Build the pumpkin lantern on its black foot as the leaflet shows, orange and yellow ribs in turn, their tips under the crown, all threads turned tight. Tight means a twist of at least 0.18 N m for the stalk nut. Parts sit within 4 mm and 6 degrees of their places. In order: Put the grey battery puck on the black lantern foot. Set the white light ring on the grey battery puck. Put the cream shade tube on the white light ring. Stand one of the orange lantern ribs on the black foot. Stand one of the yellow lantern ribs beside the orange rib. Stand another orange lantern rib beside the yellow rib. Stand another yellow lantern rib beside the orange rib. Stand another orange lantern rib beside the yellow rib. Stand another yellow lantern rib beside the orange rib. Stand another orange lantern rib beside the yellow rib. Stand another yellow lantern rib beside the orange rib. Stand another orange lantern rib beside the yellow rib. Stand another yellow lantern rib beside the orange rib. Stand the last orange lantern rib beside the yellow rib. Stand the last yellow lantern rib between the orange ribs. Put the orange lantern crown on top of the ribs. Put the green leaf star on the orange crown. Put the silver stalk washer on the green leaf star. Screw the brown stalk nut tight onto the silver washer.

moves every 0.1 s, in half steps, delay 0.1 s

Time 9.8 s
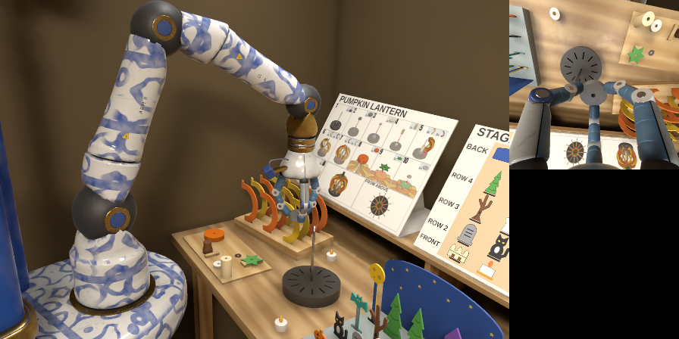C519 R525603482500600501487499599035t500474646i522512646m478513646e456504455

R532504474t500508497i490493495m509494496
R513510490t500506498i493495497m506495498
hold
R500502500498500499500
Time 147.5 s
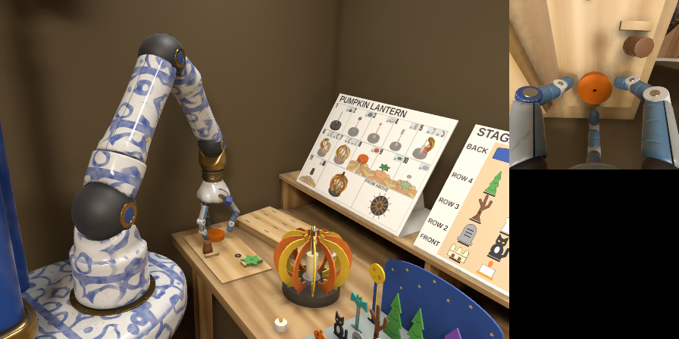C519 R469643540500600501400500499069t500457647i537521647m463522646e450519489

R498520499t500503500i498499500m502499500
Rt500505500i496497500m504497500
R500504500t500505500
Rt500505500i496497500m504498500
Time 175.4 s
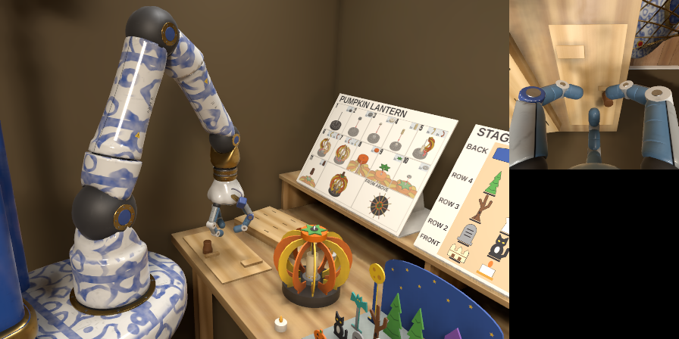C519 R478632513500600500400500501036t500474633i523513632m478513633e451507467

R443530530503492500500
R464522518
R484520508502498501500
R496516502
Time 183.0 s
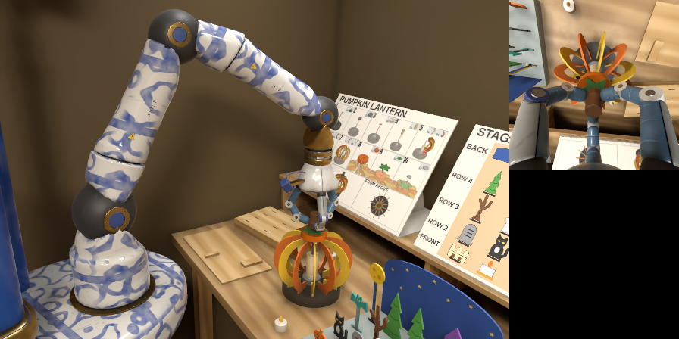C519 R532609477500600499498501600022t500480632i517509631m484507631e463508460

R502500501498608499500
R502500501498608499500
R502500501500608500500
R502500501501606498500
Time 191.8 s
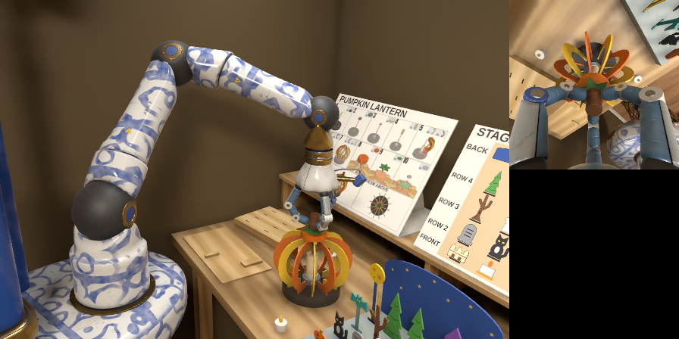C519 R532609477500600500438500422026t500479632i518510633m481509632e456523490

R501498498500392500500m497502500
R502498501500392500500i502501500e505478466
R502500501500394500500i501501500m499501500
R502500501502392501500i501501500m500501500
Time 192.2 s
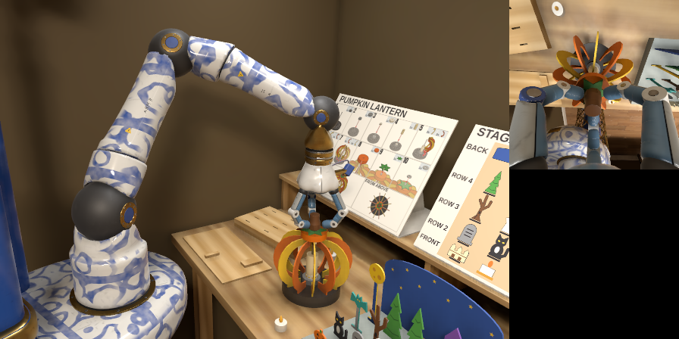C519 R533609477500600500515499401032t500475632i521512633m478511632e457517482

R500498500502392501500
R502498501500392500500
R500500503500394500500
R500500503500392500500
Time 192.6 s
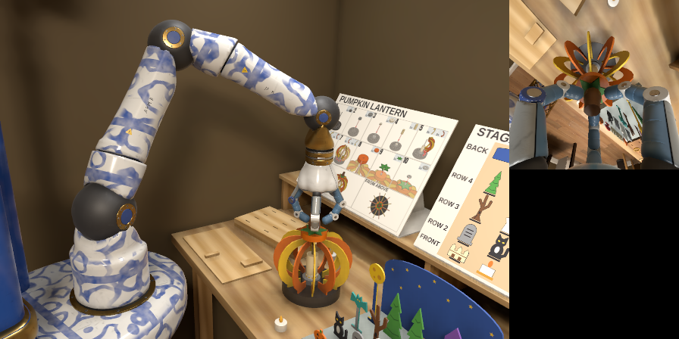C519 R533609477500600500583500444033t500475632i521512633m478512633e459513474

R500498500502392501500e507490478
R500500500502394501500
R499500502500392500500
R500500500500392500500
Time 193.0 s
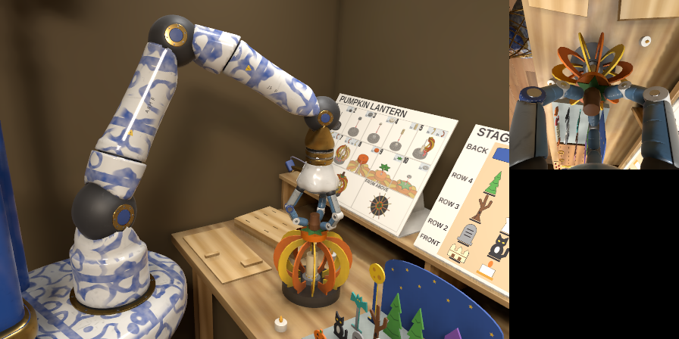C519 R533609478500600501597500523033t500475632i521512633m478512633e460510468

R499498502499392502500
R499498502499392502500
R498500499502392501500
R498500499502392501500
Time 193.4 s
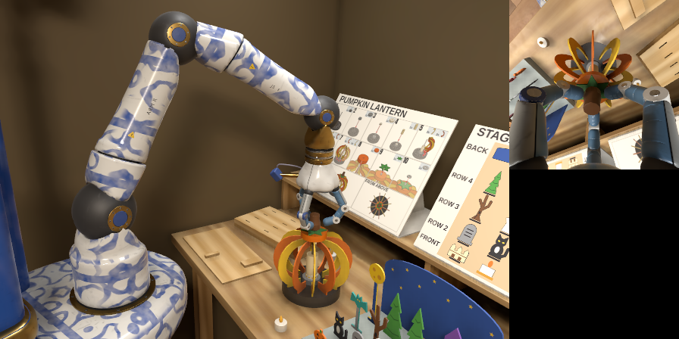C519 R532609478500600500549500587033t500475632i521512633m478512633e462509463

R500500500500392500500
R500500500500392500500
R498500499500392500500
R498500499500392500500e503498490
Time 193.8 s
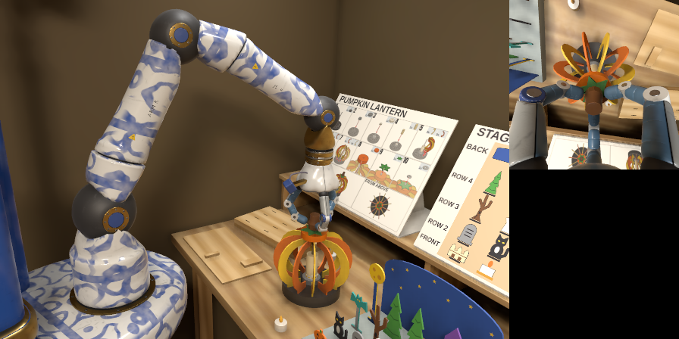C519 R532609478500600500468500595033t500475632i521512633m478512633e463508459

R500500500500394500500
R499500502502392501500
R500498497502390501500
R501498498500398500500t500505500i496498499m504498500
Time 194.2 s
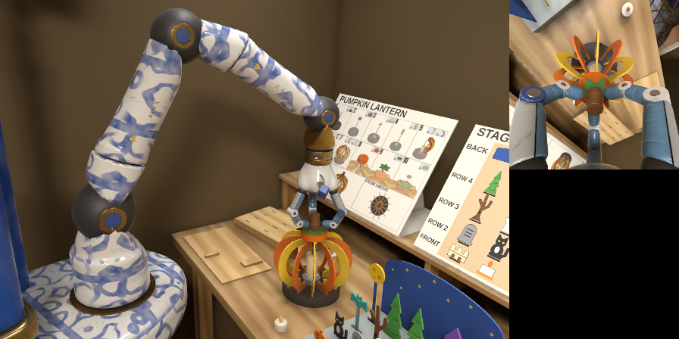C519 R532609478500600500409500541033t500475632i521512633m478512633e464508456

R500500500500416500500
R500500500500440500500t500504500i495497500m504498500
R501500498500472500500t500503500i496497500m504498500
R500500500t500503500i501500500m504498500
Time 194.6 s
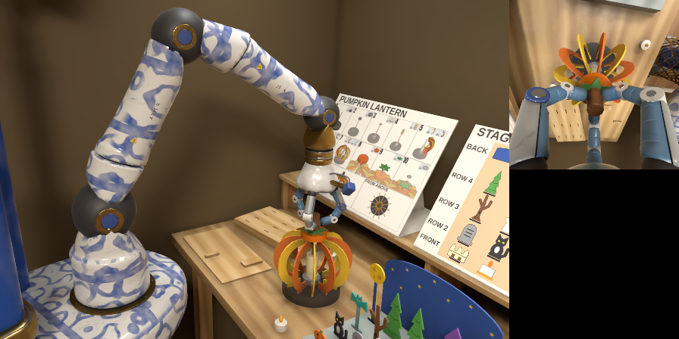C519 R532609477500600500401500486025t500480632i518511633m482510633e465507453

R500500500500500500500m500500499
Rt500500499i496497498m503499498
R500500500500510500500t500502498i492495496m506497496
R500500500500536500500t500503498i492495496m507496496
R500500500500564500500t500503498
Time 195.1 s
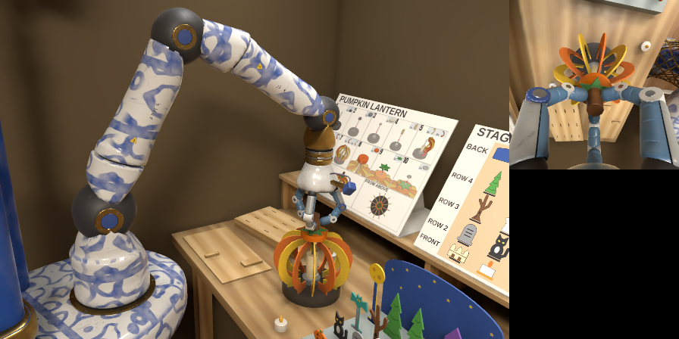C519 R532609477500600500401500488022t500481632i517510632m483510632e465507453

R500500503500588500500t500504498i492497496m507496496
R502500501500602500500t500504497i491497495m508495495
R500500500500606500500t500505497i490496495e492502521
R500500503498610499500
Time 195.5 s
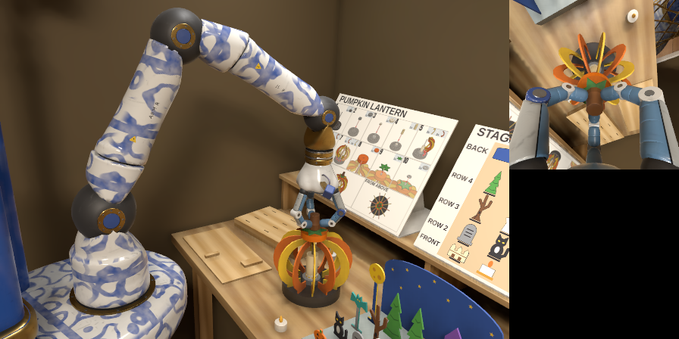C519 R532609477500600500412500548021t500482632i517509632m484509632e465507455

R500500503498608499500
R502500501500608500500i490497495
R502500501500608500500
R502500501498608499500
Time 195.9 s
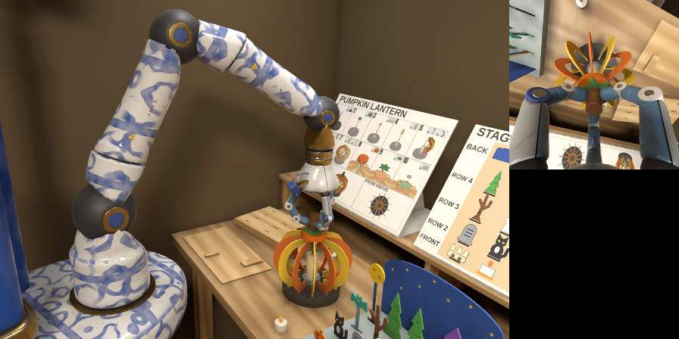C519 R532609477499600500477500597021t500481632i517508632m484508632e463508459

R500500503498608499500
R502500504501606498500
R503500502501608498500
R503500502498608499500e493508527
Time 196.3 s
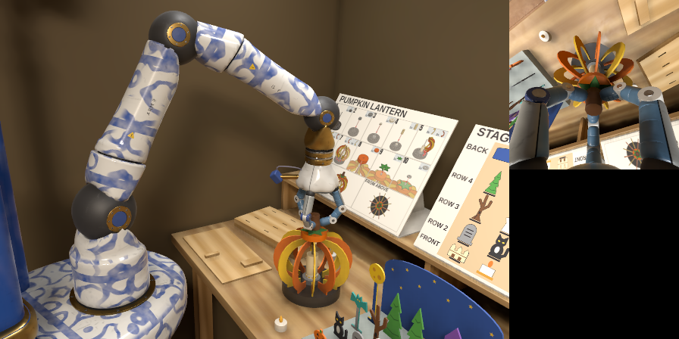C519 R532609477500600500556500583021t500481632i517508632m484508632e462509463

R503500502498608499500
R502500501500608500500
R503500500500608500500
R502500501500610500500
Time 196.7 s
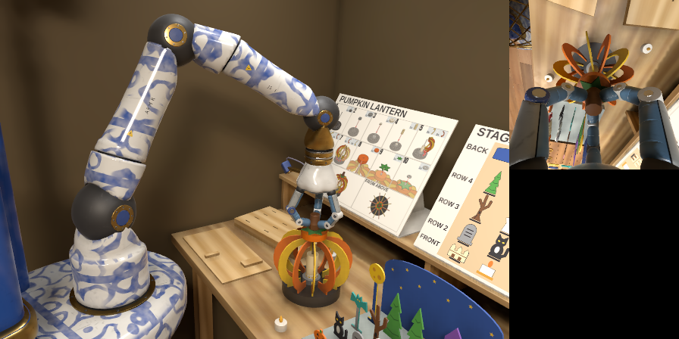C519 R532609477500600501599500515021t500481632i516508632m484508632e460510468

R502500501498608499500e491514536
R503500500498608499500
R502500501498610499500
R501502498500608500500
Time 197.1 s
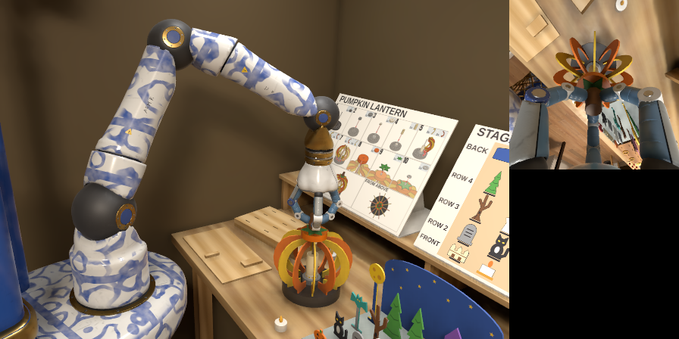C519 R532609477500600500578500437021t500481632i516509632m483508632e458513474

R501502498500608500500
R501500498500608500500t500506496i493497496m509496494e493524542
R500500500500608500500
R500500500499606502500
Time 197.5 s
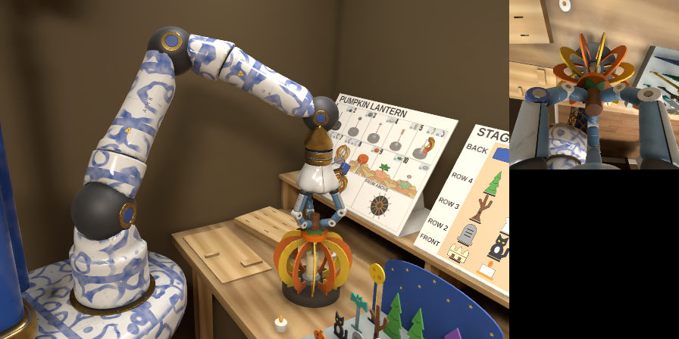C519 R532609477501600500506500400021t500481632i515509632m483508632e457516482

R500500500499608502500
R500500500500602500500t500503498i495498498m506497497
R500500500500584500500t500501500i499499500m501499500
R500500500500550500500t500499500i501500500m499500500
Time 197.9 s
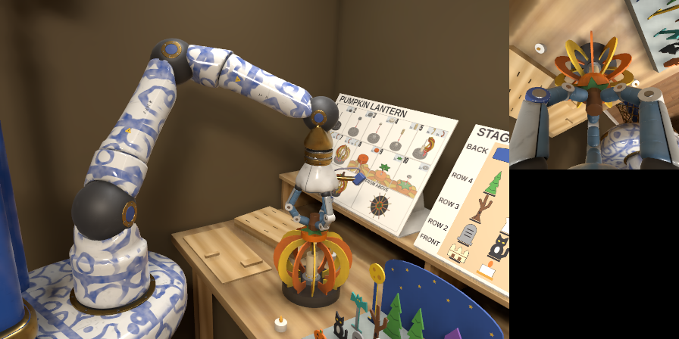C519 R532609477500600500432500426021t500481632i516510632m483508632e456522490

R501502498500494500500t500498500i501501500m499501500
R501502498500444500500t500498499i501501499m498501499
R501500498500412500500t500497500i502501500m498501500e505478474
R501500498499396502500t500497500i504502500m497502499
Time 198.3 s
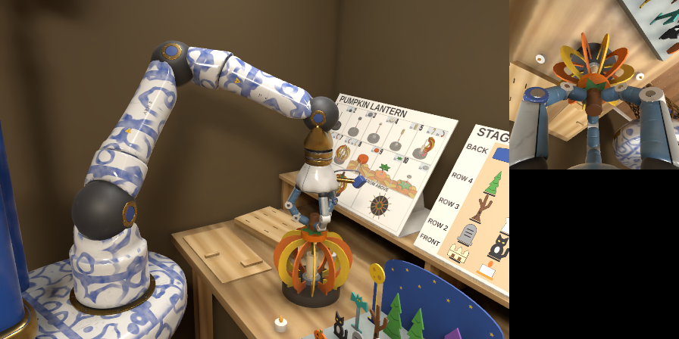C519 R532609477500600500431500427025t500479632i517510632m481509633e456522490

R501500498500392500500i503502500
R500498500500392500500t500498500i502501500m498502500
R500498500500392500500
R502500501502392501500t500499501i501500501
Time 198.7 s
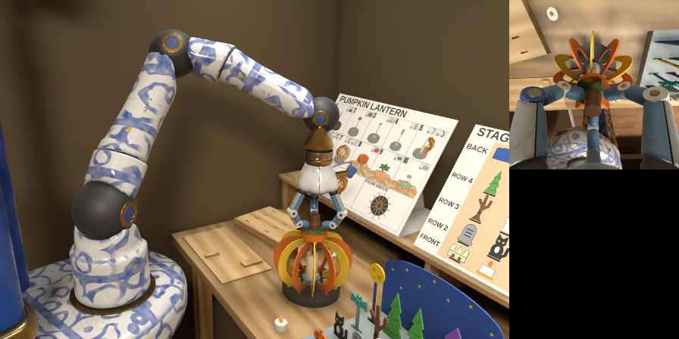C519 R532609477500600500505500400032t500476632i520512632m478511632e457517482

R502500501502392501500m500501500
R502498501500392500500e506488472
R502498501500392500500
R500500503500392500500
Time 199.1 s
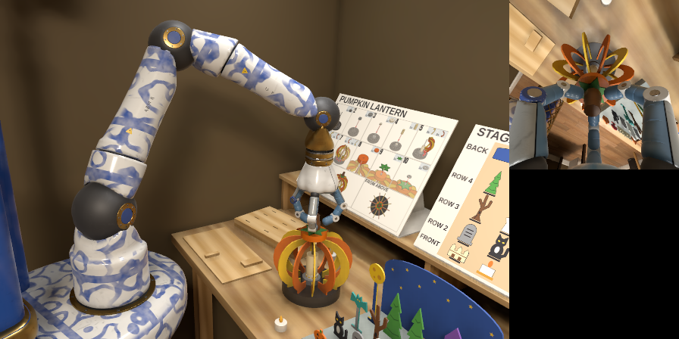C519 R533609477500600500577500436033t500475633i521512632m478512632e459513474

R500500500502392501500
R499500502502392501500
R499498502500392500500
R500498500500392500500
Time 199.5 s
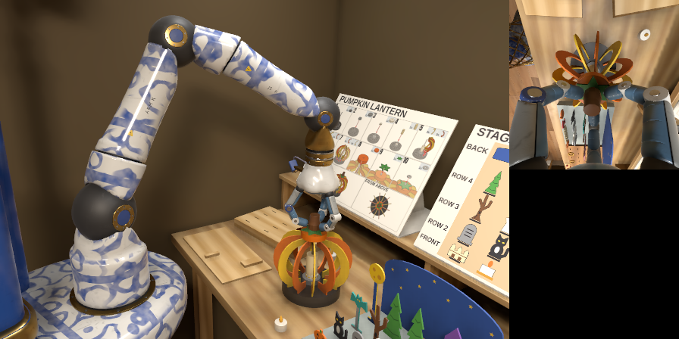C519 R533609478500600501599500513033t500475633i521512633m478512632e461510468

R500500500500392500500
R500500500500392500500
R497500500499392502500e505496486
R497500500499392502500
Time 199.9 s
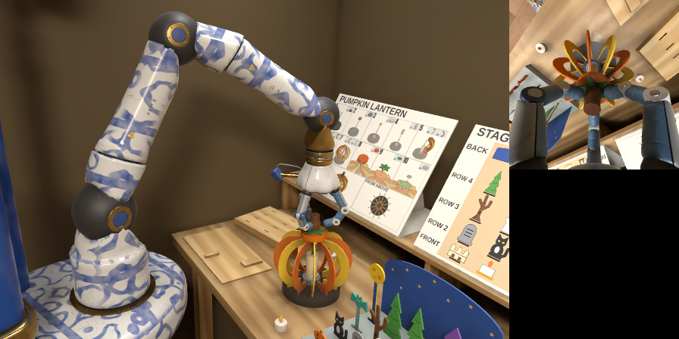C519 R533609478500600500558500582033t500475633i521512633m478512632e462509462

R500500500500392500500
R500498497502390501500
R498500499502394501500
R500500500500394500500
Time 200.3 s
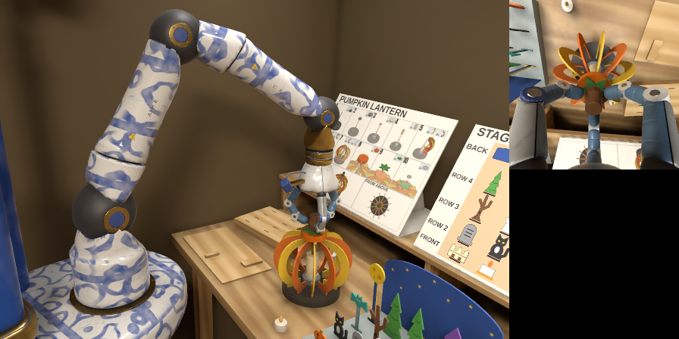C519 R532609478500600500478500598033t500475633i521512633m478512632e463508459

R500500500500392500500
R500500500500392500500
R500498500500392500500
R500498500500398500500t500505500i496498500m504498500e502500491
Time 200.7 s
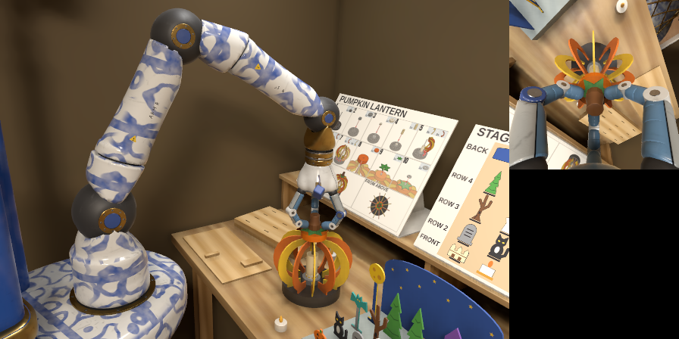C519 R532609478500600500414500550033t500475633i521512633m478512632e465508455

R501500498500416500500
R500500500500440500500t500505500i496498500m504498500
R500500500500470500500t500504500i500499500m504498500
R500500500t500503500i501500500m504498500
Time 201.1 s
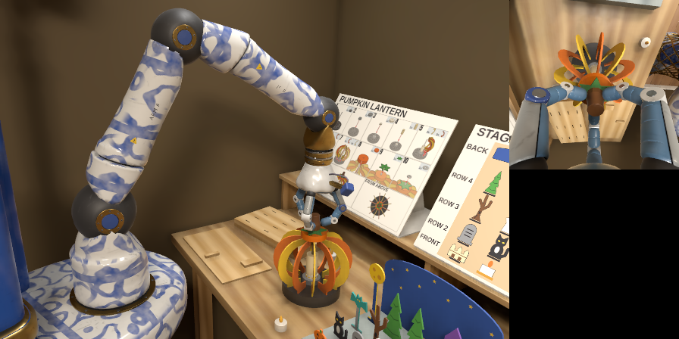C519 R532609477500600500401500489025t500480633i518511633m482510632e465508453

Rt500499500i499499500m501500500
Rt500500498i495497497m503499498
R500500500500512500500t500503497i492495496m505497496
R500500500500536500500m506496496
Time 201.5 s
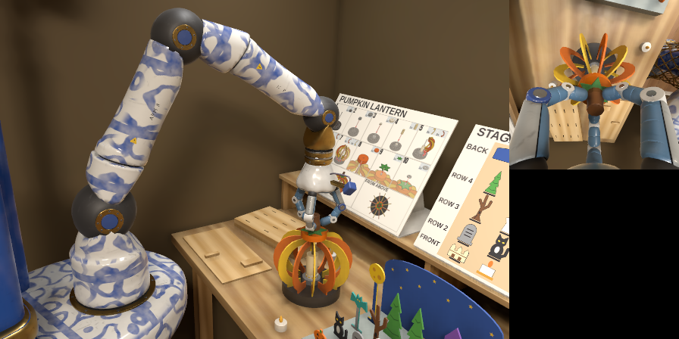C519 R532609477500600500401500485024t500481633i518511633m483510633e465507453

R500500500500564500500
R500500500500588500500i493497496
R499500502500602500500t500504498i492497495m507496496
R499500502500606500500i491496495
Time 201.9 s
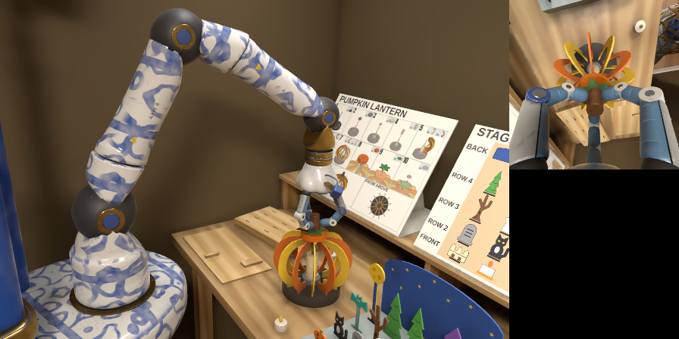C519 R532609477500600500405500530022t500482632i517509632m484509632e465508454

R499500502500608500500t500505497m508496495
R499500502500608500500
R500500503500608500500m507496495e493504522
R500500503500608500500
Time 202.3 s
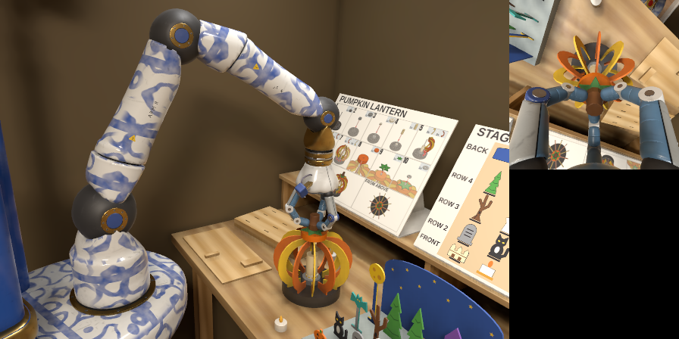C519 R532609477500600500457500590021t500481631i517509632m484509632e464508457

R500500503500608500500
R500500503500608500500
R502500504500610500500
R502500504500608500500
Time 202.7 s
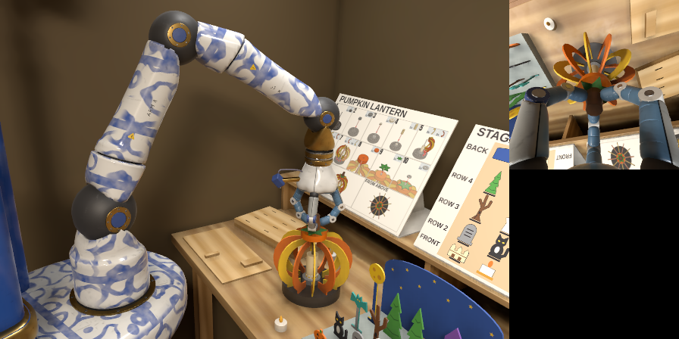C519 R532609477500600500537500593021t500481632i517509632m484509632e462509462

R503500502500608500500
R503500502498608499500e491506528
R503500502498608499500
R503500502500608497500
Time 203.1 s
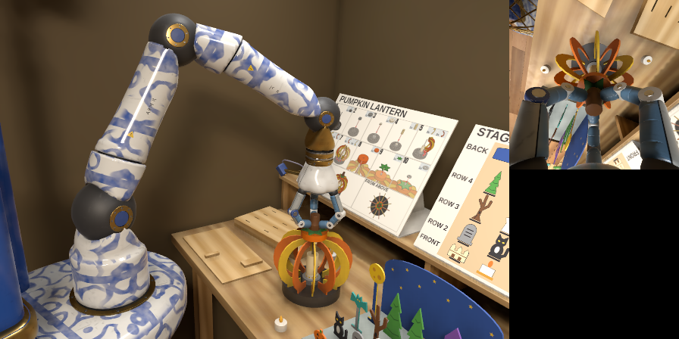C519 R532609477499600500594501535021t500481632i517509632m484508632e461510467

R503500500501608498500
R503500500501610498500e492512531
R503500500498608499500
R503500500498608499500
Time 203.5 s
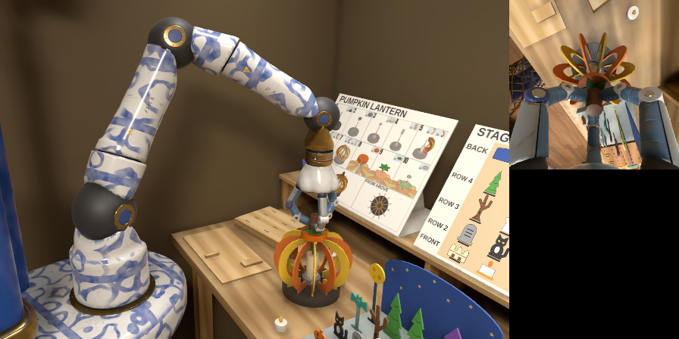C519 R532609477500600501589500454021t500481631i516509632m484508632e459512472

R503500500498608499500
R501500498498608499500
R501500498500606500500
R501500498500606500500e492526541
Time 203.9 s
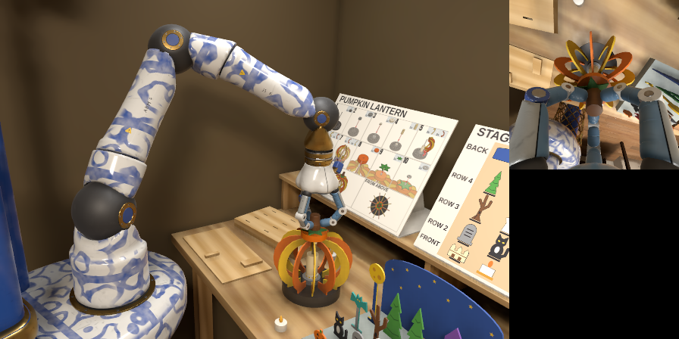C519 R532609477500600500526500403021t500481631i516509632m483508632e457515480

R501500498498608499500
R501500498498610499500
R500500497500602500500t500503499i495498497m505497497
R500500497499584502500t500501500i499499500m501499500
